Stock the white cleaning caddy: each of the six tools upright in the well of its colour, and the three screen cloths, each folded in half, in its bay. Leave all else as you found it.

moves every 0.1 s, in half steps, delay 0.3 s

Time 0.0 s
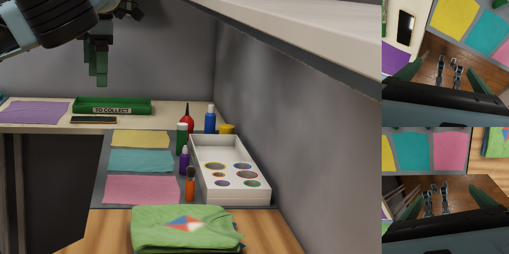C516 R449556520501600500530500405110e448514444 L431563599500600500530500405110e396530665

hold
R500506500e509522503 L500506500e504514499
R500518500e524560509 L500518500e510538499
R501536502e535594516 L500536500e516562497
R503548501499500503500e533606519 L503548501501500502500e516572497
R500554500e529606520 L503554501e516574497
R500552500e525598519 L500552500e514572498
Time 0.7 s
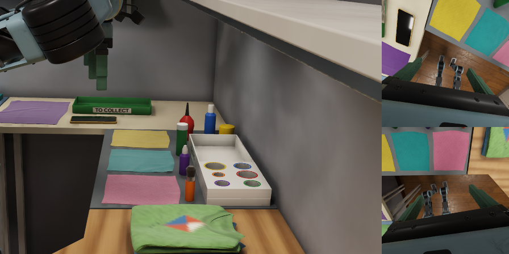C516 R449559520501600500530500405110e450520445 L431566599500600499530500405110e397533665

R498542501e520578517 L499542498e512560498
R500538500e516570516 L500538500e510552499
R500534500e515564514 L500534500e508546499
R500532500e512552511 L500532500e508542499
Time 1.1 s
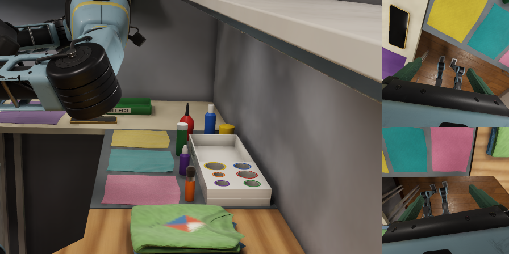C516 R450570520500600500530500405110e457542449 L431577599499600500530500405110e400549665

R500532500e508544506 L500532500e511544501
R498534501e510540505 L500532500e512548498
R498524501e508530504 L500522500499500498500e514542498
R498508501501500497500e504514501 Le508522498
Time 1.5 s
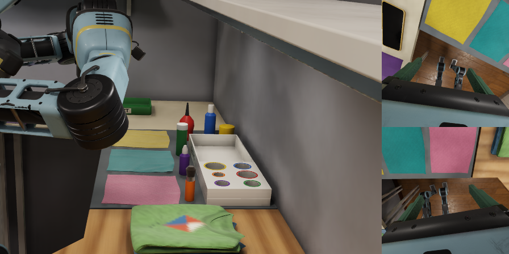C516 R450577520500600500530500405110e460556451 L431585599499600500530500405110e402559665

L497500499
hold
hold
hold
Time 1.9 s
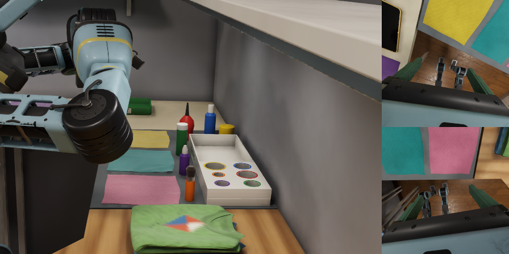C516 R449581520501600500530500405110e461562452 L431588600500600499530499405110e405567664

R502502499
R500508500e502508499 L500498500e502502499
R500520500e504518501 Le504502501
R500526500e504526501 L500500500e506502500
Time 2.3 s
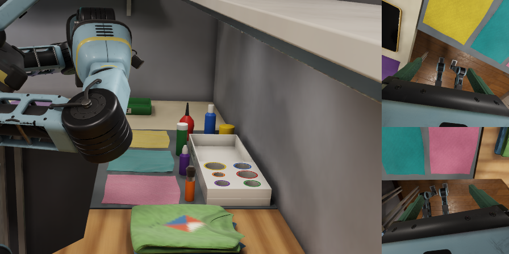C516 R449581520501600501530500405110e461562452 L431588599500600499530499405110e405567664

R502526499e507526502 L500502500e506504500
R500518500e505520503 L500500500
R497510499
hold
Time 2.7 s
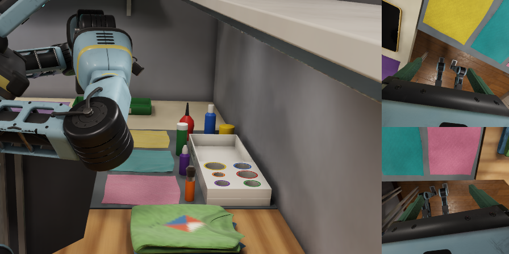C516 R450585520501600501530500405110e462565452 L431588599500600499530499405110e406568664

hold
hold
hold
hold
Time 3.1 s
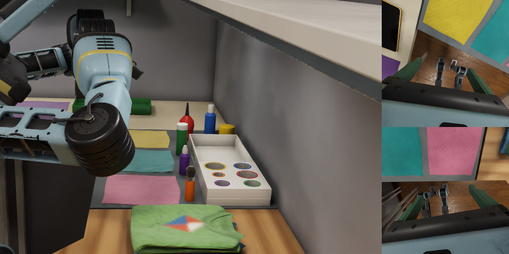C516 R449587520501600501530500405110e462568452 L431588599500600499530499405110e406568664

B501500507
B504500521
B507500539
B509500553
B511501562
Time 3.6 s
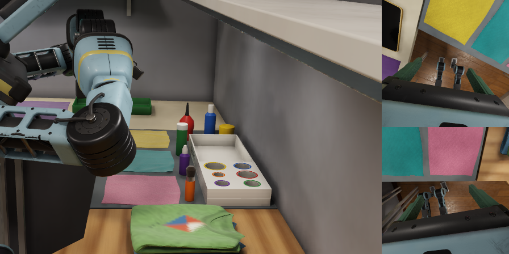C516 R449587520501600501530500405110e463568453 L431588600500600499530500405110e406568665

B511501562
B509501555
B507500542
B504500525
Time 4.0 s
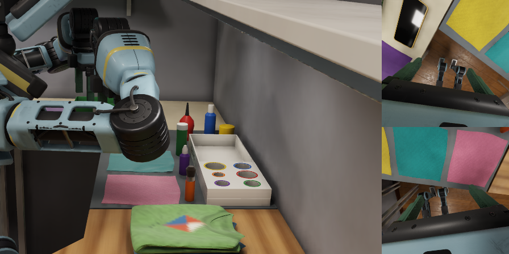C516 R455587540501600501546500411110e477568473 L423588615500600499546499411110e390568674

hold
hold
hold
hold
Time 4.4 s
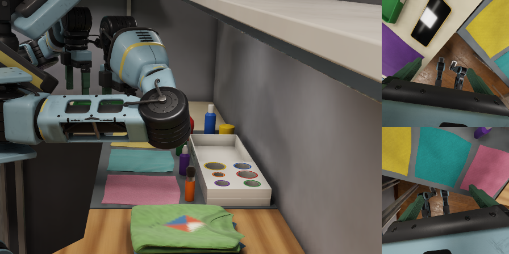C516 R457587553501600501555500417110e488568492 L417588625500600499555499417110e375568680

hold
L499498509500508500460
L497494518500516500460
L494490529500524500460
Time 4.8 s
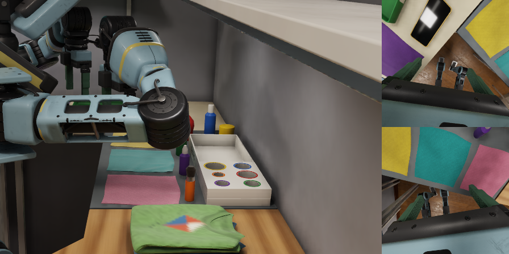C516 R456587553501600501555500417110e487568492 L417588624500600499555499416110e375568680

L494488535500532500460
L493488538500536500463
L494488540500536500500
L492488542500536500500
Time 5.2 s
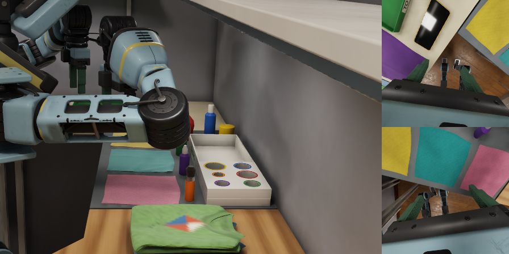C516 R456587553501600501555500417110e487568492 L416587628500600499546499411078e372568681

L492486542500536500500
L492486540502538499500
L494488540502538499500
L493488538500536500500
